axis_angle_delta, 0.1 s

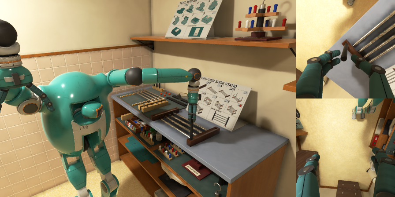R 401 -308 1252, 0 0 -100, -1 100 0, 126, tips 0 -75 146, 12 74 147, -12 74 147. L 525 409 1015, 3 -4 -100, -56 83 -5, 26, tips 0 22 145, 12 -21 147, -12 -21 147. Base. Camera 1050 -374 1485, -70 62 -36, 68 73 -4

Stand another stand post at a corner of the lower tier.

right position: 0.0 0.0 0.0
left position: 0.0 0.0 2.5; rotation: 0.45 -0.88 0.16 0.1; gripper: 2.6; thumb: 0.0 -0.1 0.0; index: 0.0 0.0 0.0; middle: 0.0 0.0 0.0
base: 0.0 0.0 0.0
